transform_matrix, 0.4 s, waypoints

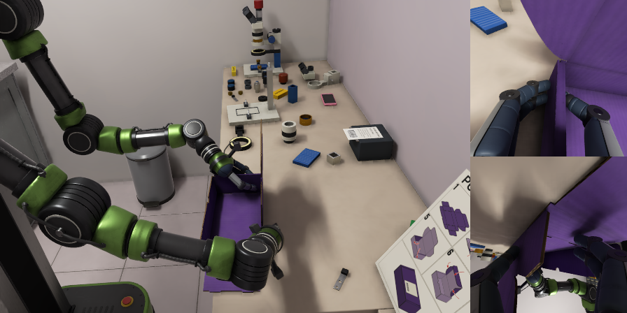R 645 -124 793, -27 70 -66, -85 -49 -17, 84, tips 0 -54 145, 12 46 145, -12 47 147. L 668 118 791, 75 -11 -65, -5 -99 10, 5, tips 0 16 144, 12 -5 145, -12 -6 144. Base. Camera 647 -809 1482, -2 85 -53, 100 -2 -8
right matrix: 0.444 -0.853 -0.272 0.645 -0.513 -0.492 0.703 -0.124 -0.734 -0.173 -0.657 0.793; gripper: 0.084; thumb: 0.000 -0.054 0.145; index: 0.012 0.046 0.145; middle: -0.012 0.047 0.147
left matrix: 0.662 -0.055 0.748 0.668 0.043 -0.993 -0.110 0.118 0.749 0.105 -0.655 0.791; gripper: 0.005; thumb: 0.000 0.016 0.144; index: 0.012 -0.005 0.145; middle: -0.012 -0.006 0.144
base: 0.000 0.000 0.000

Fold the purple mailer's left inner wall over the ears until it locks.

right matrix: 0.467 -0.844 -0.263 0.640 -0.501 -0.498 0.708 -0.121 -0.728 -0.199 -0.656 0.779; gripper: 0.081; thumb: 0.000 -0.049 0.146; index: 0.012 0.050 0.147
left matrix: 0.555 -0.024 0.831 0.669 -0.037 -0.999 -0.003 0.115 0.831 -0.029 -0.556 0.787; gripper: 0.000; thumb: 0.000 0.005 0.140; index: 0.012 0.001 0.142; middle: -0.012 0.002 0.141
